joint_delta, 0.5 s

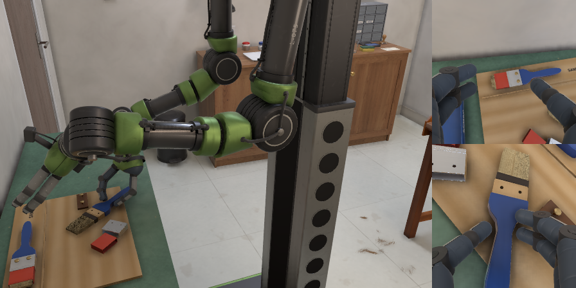R joints 2 -9 80 45 -80 4, 452 -96 33, 58 41 -70, 75 -60 27, 27, tips 0 -23 145, 12 21 147, -12 21 146. L joints 5 2 102 53 -81 56, 607 146 243, 68 -18 -71, -26 -97 0, 61, tips 0 39 146, 12 -39 147, -12 -39 147. Torso joints 828. Base. Camera 472 885 677, -30 -84 -45, -94 34 -1

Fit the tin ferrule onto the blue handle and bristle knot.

R501482570495461537501t500500499i500500499m500500500 L500500500500500500501t500500500i500500500m500500500 B500500500
